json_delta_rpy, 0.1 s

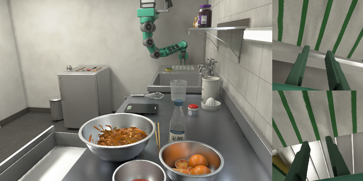R 409 -5 942, -1 -1 -100, 100 -1 -1, 34. L 415 252 942, -1 0 -100, -100 2 1, 34. Base. Camera 332 -2599 1360, -19 94 -27, 98 19 -3

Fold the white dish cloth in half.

{"right": {"position": {"x": 22.7, "y": -0.5, "z": -0.3}}, "left": {"position": {"x": 23.2, "y": -0.5, "z": 0.2}}}
